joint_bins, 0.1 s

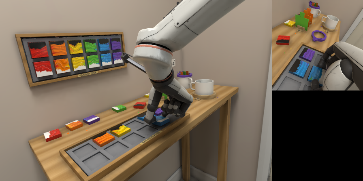R joints -21 -14 135 -61 65 110, 489 35 22, 28 15 -95, 26 -96 -8, 27, tips 23 32 156, 25 96 156, 9 64 89, -14 61 79, -31 60 72. Torso joints 326. Base. Camera 44 326 280, 87 -42 -26, -45 -89 -10

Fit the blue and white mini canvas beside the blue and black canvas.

127 129 130 124 126 135 21 128 128 128 128 128 128 128 128 128 128 128 128 128 128 128 128 128 128 128
